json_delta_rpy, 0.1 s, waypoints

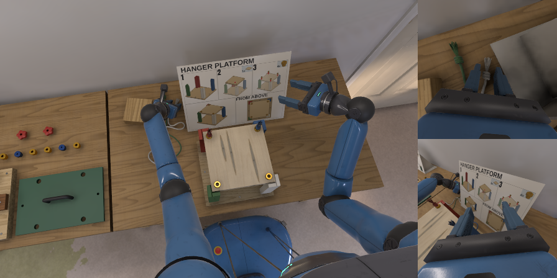R 575 -153 1145, 63 62 -47, 70 -72 0, 64. L 729 242 871, 51 -34 -79, -56 -83 0, 32. Base. Camera 175 172 1940, 33 -5 -94, -16 -99 -1

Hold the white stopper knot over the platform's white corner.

{"right": {"position": {"x": 0.2, "y": 0.0, "z": -0.1}, "rotation": {"roll": 0.2, "pitch": -0.3, "yaw": 0.5}}, "left": {"position": {"x": 0.0, "y": -0.1, "z": 0.0}, "rotation": {"roll": -0.1, "pitch": 0.0, "yaw": 0.0}, "grip": 0.13}, "base": {"forward": 0.5, "left": -0.1, "turn_left": 0.0}}
